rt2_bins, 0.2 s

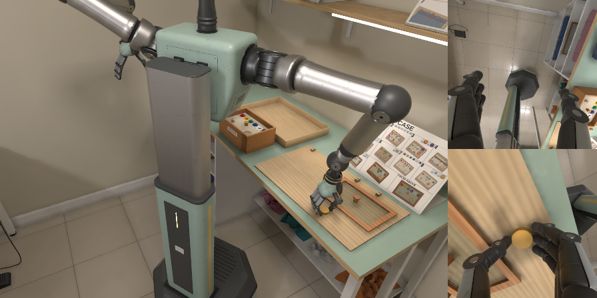R 157 -483 28, 1 0 -100, -61 80 0, 35, tips 0 -27 145, 23 24 147, 0 25 147, -23 24 147. L 198 526 370, 1 0 -100, 90 -43 1, 126, tips 0 76 145, 23 -74 147, 0 -74 147, -23 -74 147. Base. Camera -831 -583 917, 72 41 -56, 51 -86 2

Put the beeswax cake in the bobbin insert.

0 128 128 128 128 128 128 217 128 128 128 128 129 128 128 130 128 128 129 128 128 128 128 128 128 128 0 128 128 128 128 128 128 128 128 128 128 128 128 128 128 128
